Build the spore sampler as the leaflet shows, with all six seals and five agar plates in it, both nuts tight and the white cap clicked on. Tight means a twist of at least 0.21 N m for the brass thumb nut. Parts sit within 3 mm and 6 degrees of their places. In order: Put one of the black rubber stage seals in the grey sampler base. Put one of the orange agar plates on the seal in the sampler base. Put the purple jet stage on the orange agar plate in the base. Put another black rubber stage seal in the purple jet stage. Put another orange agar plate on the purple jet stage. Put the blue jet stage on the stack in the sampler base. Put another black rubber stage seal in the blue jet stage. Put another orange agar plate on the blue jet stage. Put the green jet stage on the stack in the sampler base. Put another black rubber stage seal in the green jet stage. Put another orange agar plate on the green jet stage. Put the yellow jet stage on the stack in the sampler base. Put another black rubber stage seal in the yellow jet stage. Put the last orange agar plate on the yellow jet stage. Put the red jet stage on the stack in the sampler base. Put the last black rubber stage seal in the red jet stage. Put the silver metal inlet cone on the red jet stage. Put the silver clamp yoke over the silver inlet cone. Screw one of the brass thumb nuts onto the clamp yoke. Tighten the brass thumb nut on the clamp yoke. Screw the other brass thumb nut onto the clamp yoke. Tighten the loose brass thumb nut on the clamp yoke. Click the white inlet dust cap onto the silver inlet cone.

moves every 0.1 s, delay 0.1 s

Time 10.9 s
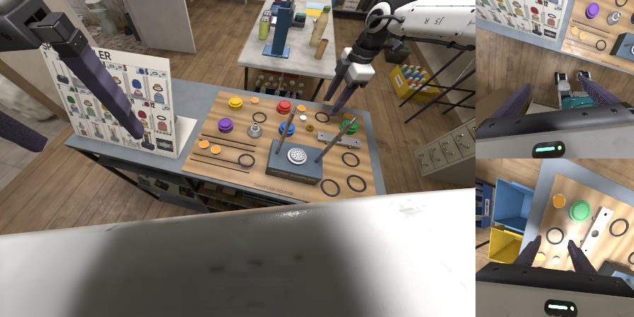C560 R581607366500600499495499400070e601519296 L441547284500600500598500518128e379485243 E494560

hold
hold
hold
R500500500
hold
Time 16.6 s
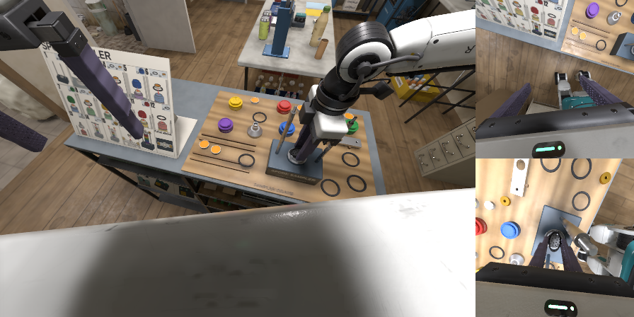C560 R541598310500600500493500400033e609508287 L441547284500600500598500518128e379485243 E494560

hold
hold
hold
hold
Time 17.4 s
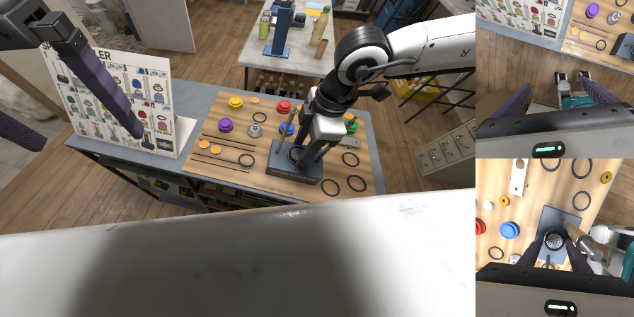C560 R541599310500600500493500400062e608509287 L441547284500600500598500518128e379485243 E494560

hold
hold
R500501500
R500503499
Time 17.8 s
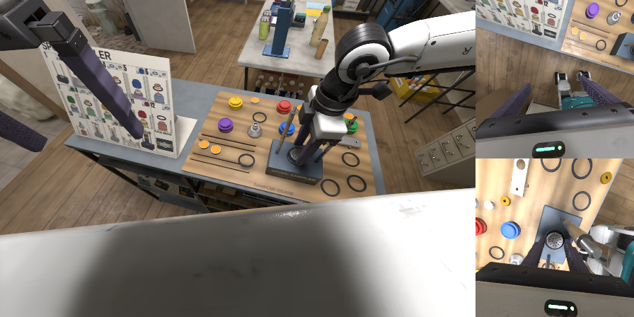C560 R541598310500600500493500400051e609509287 L441547284500600500598500518128e379485243 E494560

R500506499
R500507500
R500506501
R500503500
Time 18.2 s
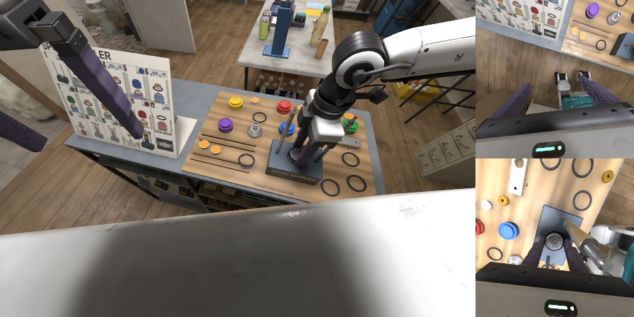C560 R541601310500600500493500400051e608510288 L441547284500600500598500518128e379485243 E494560

hold
hold
R500491502
R499481506
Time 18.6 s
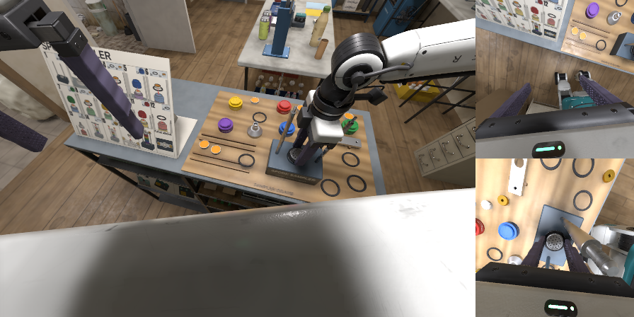C560 R540601310500600500493500400051e608510288 L441547284500600500598500518128e379485243 E494560

R499478519
R501482532
R506490543e491497507
R513498549500499500500e492501508
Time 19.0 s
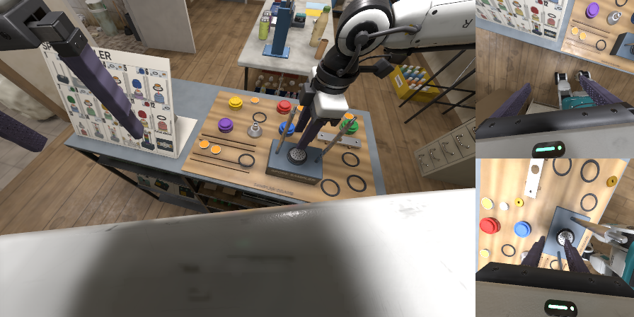C560 R541592321500600500493500400051e607508288 L441547284500600500598500518128e379485243 E494560

R517504551e491505510
R519508551e489508512
R520511551e487511514
R520513551e485513515
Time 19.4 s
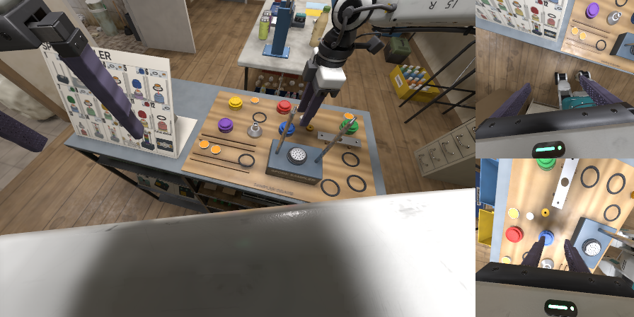C560 R548594344500600499494499400051e602509293 L441547284500600500598500518128e379485243 E494560

R520515550e482514516
R520516549e478516517
R519517547
R517517542
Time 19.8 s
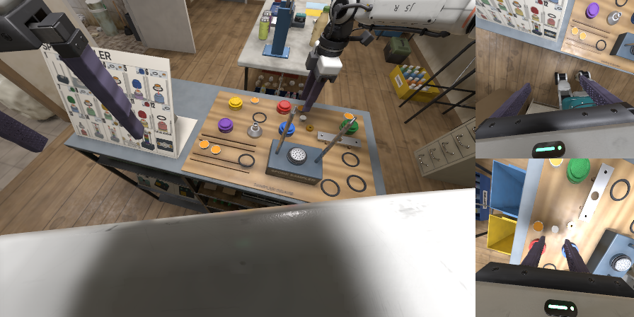C560 R556600365500600499494499400051e593516301 L441547284500600500598500518128e379485243 E494560

R512516529
R507514516
R503508507
R501503502
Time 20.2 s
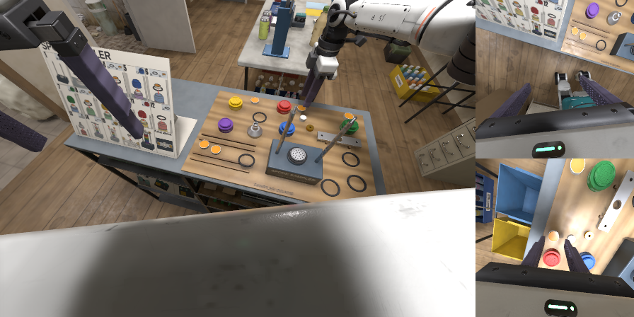C560 R561607376500600499494499400051e583524306 L441547284500600500598500518128e379485243 E494560

hold
hold
hold
R500507501
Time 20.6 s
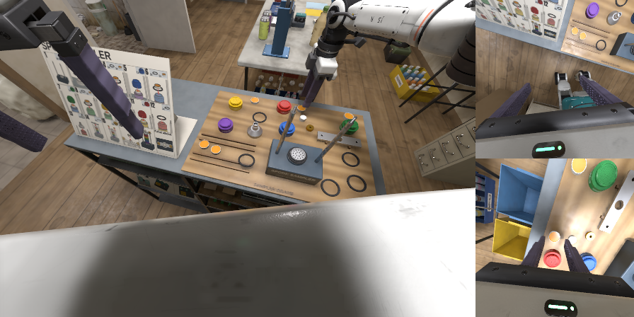C560 R561607376500600500494500400051e583524306 L441547284500600500598500518128e379485243 E494560

R500514501
R500520500
R500521500
R500516500
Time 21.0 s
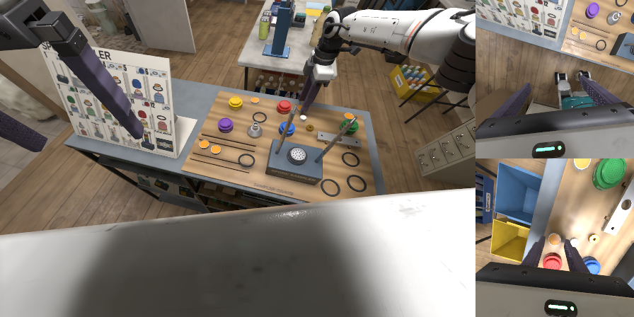C560 R561614376500600500494500400051e582527307 L441547284500600500598500518128e379485243 E494560

R500510500
hold
R500501500
R500500500500500500480
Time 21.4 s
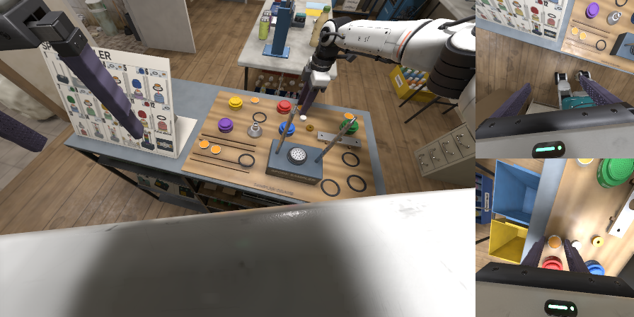C560 R561617377500600500494500400051e582530307 L441547284500600500598500518128e379485243 E494560

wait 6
R500500500500500500495
hold
hold
R500490499
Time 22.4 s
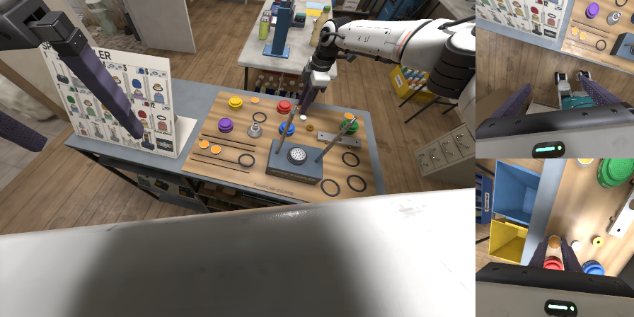C560 R561617377500600500494500400034e582530307 L441547284500600500598500518128e379485243 E494560

R499479495
R495470485
R492466473
R490467464
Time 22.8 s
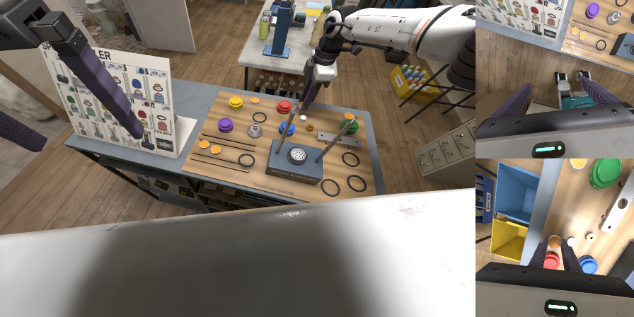C560 R560610373500600500494500400034e586524305 L441547284500600500598500518128e379485243 E494560

R488471458e526472480
R487473456e523476480
R486474455e521481480
R486475455
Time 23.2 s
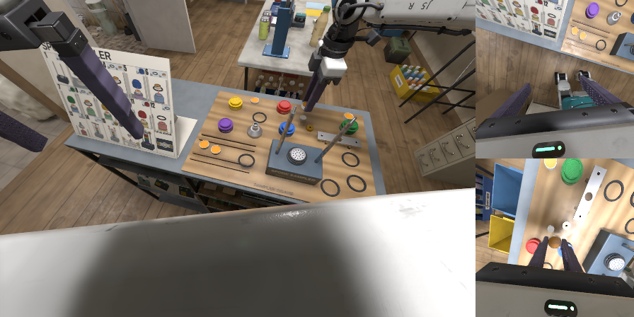C560 R555596356500600501494501400034e599513296 L441547284500600500598500518128e379485243 E494560

R486476455
R485478454
R484481452
R483486451
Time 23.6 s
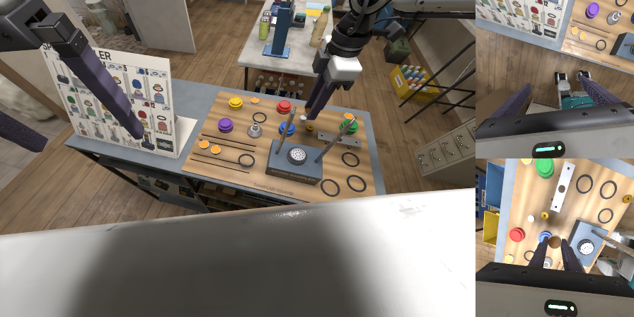C560 R549585336500600501494501400034e606507288 L441547284500600500598500518128e379485243 E494560

R484493452e507492489
R486502458e504494493
R489510467e501499498
R493515481e500503502
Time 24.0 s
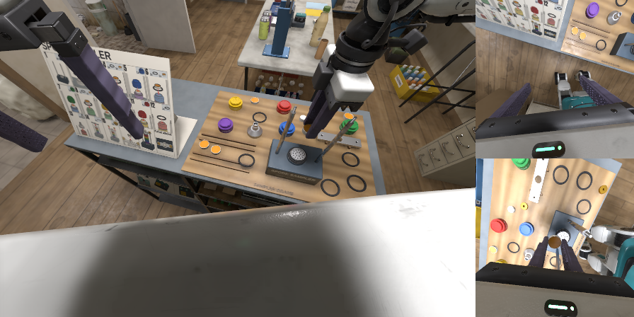C560 R542582316500600501494501400034e610503284 L441547284500600500598500518128e379485243 E494560

R497516492499501501500e500505503
R499510497
R500503499500500500500
hold
